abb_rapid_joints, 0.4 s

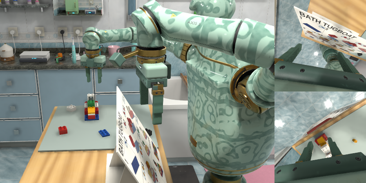R joints 112 72 -102 88 -123 112 -83, 475 -484 139, -1 -1 -100, -88 48 0, 46. L joints 158 54 -127 108 164 -117 84, 406 295 314, -1 1 -100, 0 -100 -1, 110. Torso joints 315. Base. Camera 591 967 619, -21 -91 -35, -98 22 0
T_ROB_R: MoveAbsJ [111.7,72.2,-101.7,87.6,-122.9,112.4,-83.1], vmax, fine, tool0;
T_ROB_R: g_MoveTo 45.8;
T_ROB_L: MoveAbsJ [157.8,53.6,-126.6,108.4,164.1,-117.2,84.4], vmax, fine, tool0;
T_ROB_L: g_MoveTo 110.0;
Set_torso [314.7];
Set_base [0.0,0.0,0.0];

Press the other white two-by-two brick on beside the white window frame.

T_ROB_R: MoveAbsJ [100.4,53.4,-98.1,64.6,-118.9,103.3,-67.0], vmax, fine, tool0;
T_ROB_L: MoveAbsJ [157.8,53.6,-126.6,108.3,164.1,-117.2,84.4], vmax, fine, tool0;
